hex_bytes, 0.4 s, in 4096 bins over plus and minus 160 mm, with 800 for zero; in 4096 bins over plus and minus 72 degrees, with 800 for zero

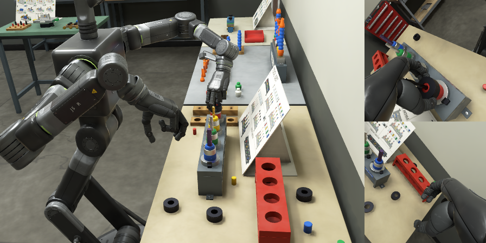R -78 490 867, 0 100 0, 98 0 21, 48, tips 15 15 124, 24 78 125, 6 79 126, -10 41 66, -21 39 60. L 87 665 1397, 0 100 0, 45 0 89, 43, tips 16 -17 124, 24 -75 125, 7 -75 125, -10 -43 56, -22 -42 51. Base. Camera 832, -3 46 89, 100 7 0

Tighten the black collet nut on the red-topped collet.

7FA80D8048008008007F88008008008008008008008008008008008008008008008068068048037FFCEEB567F87E57F67FF80C7FA80280F7F7800800800800800800800800800
